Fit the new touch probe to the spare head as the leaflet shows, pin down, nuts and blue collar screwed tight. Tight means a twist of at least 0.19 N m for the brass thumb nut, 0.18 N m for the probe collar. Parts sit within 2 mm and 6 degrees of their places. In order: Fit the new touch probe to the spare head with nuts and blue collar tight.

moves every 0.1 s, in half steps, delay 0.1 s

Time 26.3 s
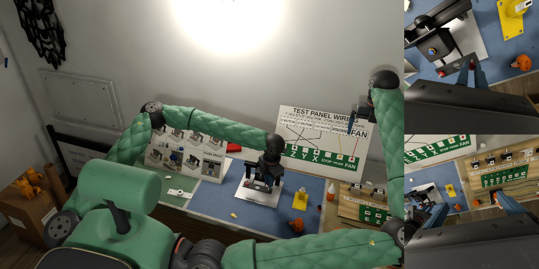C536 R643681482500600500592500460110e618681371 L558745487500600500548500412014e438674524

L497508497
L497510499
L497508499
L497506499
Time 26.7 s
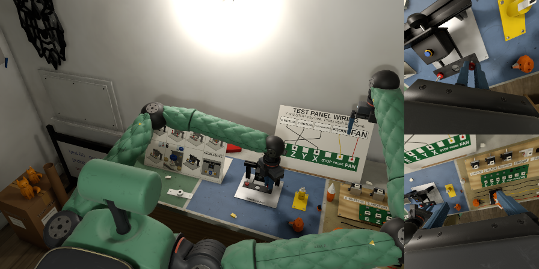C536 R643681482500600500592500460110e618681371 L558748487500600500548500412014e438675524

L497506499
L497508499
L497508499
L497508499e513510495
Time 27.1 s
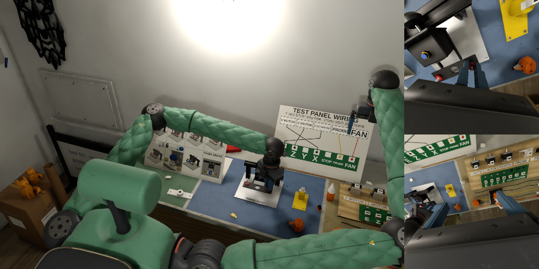C536 R643681482500600500592500460110e618681371 L558750487500600500548500412014e438676525

L497508499
L497506499502500499513
hold
hold
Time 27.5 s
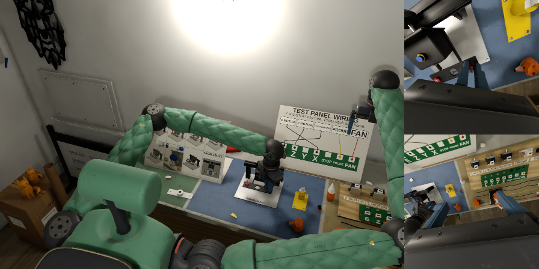C536 R643681482500600500592500460110e618681371 L558752487500600500548500412023e439676524

hold
hold
hold
L497468499
L491440499500502500525
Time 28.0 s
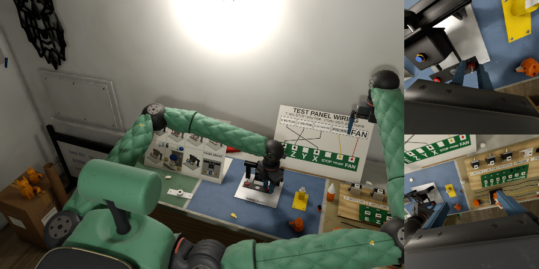C536 R643681482500600500592500460110e618681371 L558750487500600500548500412027e438675524

L465430503500510500500
L436438505500518500500e453480518
L411456512500520500500e434486529
L398478513500522500500e424496535
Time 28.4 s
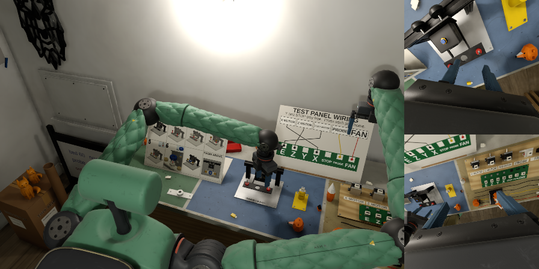C536 R643681482500600500592500460110e618681371 L547738488500600501538500408052e426669528

L394494514498522501500e420506537
L394500514498522501500e417512536
L394504513499522503500e417520536
L394506513501522502500e418518531
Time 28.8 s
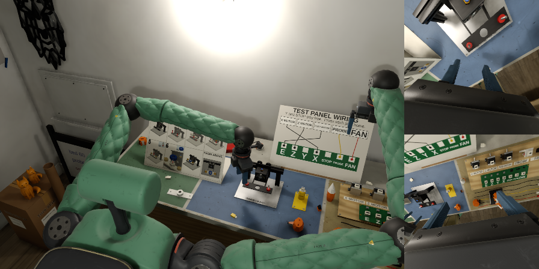C536 R643681482500600500592500460110e618681371 L527738491501600500525500403052e411669534

L392506513501522502500e413518529
L392506513500522500500e409518524
L392506513498522501500e407520520
L392506513499522503500
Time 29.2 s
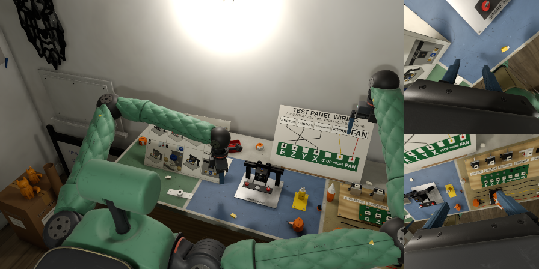C536 R643681482500600500592500460110e618681371 L502740495501600500506500400052e384671541

L392506513501522502500
L392508513500522500500
L394512512500522500500e401528505
L396518514501522502500e406530501
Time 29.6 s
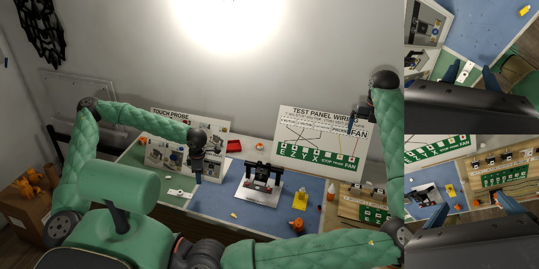C536 R643681482500600500592500460110e618681371 L479742498501600500490500401052e361676542

L404534513499522503500e413540501
L416552510499522503500e424550503
L443560507500522500500e453550505
L471558502500520500500e484546508
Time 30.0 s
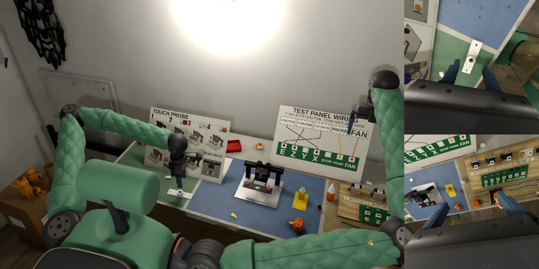C536 R642681482500600500592500460110e618681371 L462752500501600500473500404052e344685542

L487546501500514500500e503536507
L495530498
L497512497500502500500
hold
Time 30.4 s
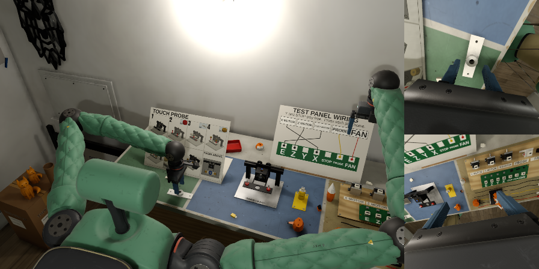C536 R643681482500600500592500460110e618681371 L461760500500600500467500406052e343690543

hold
hold
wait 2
L500498500
hold
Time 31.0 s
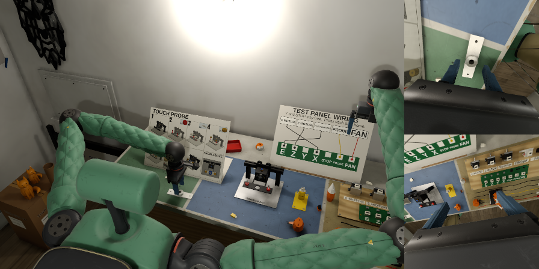C536 R643681482500600500592500460110e618681371 L461760500500600500467500406052e343690543

hold
hold
L499510498
L499522498
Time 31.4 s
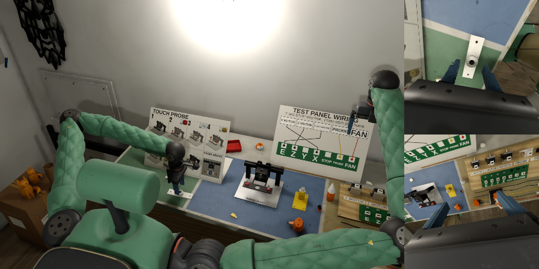C536 R643681482500600500592500460110e618681371 L461760500500600500467500406052e343690543

L499530498
L497530499
L497526499
L497516499
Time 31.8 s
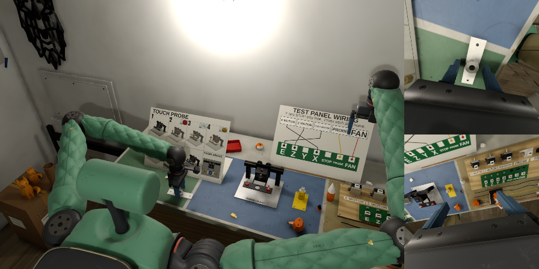C536 R643681482500600500592500460110e618681371 L461767500500600499467499406052e344694544

L497506499
hold
hold
L499498498500500500473
hold
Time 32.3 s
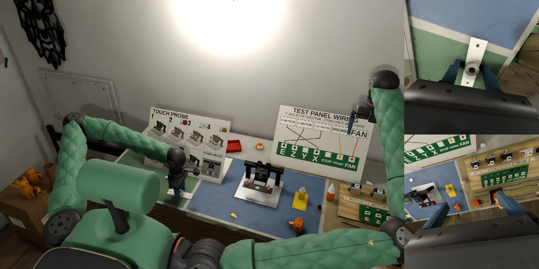C536 R643681482500600500592500460110e618681371 L461768500500600500467500406052e344695545

L497498499
hold
hold
hold
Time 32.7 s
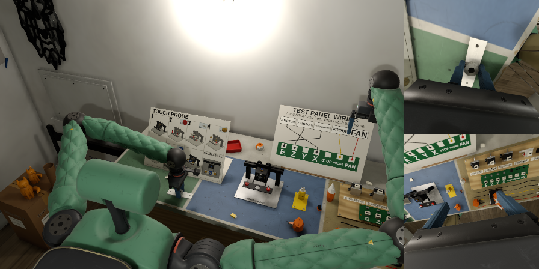C536 R643681482500600500592500460110e618681371 L461768500500600499467499406032e344695545

hold
L497496499502500499490
hold
hold
hold
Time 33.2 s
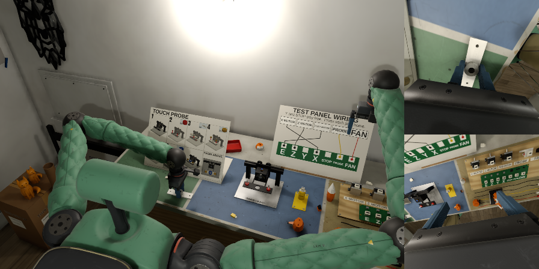C536 R643681482500600500592500460110e618681371 L461768500500600500467500406031e344695545

L499474498
L499446498e502472495
L506422498500502500500e510458492
L516408496e516450492
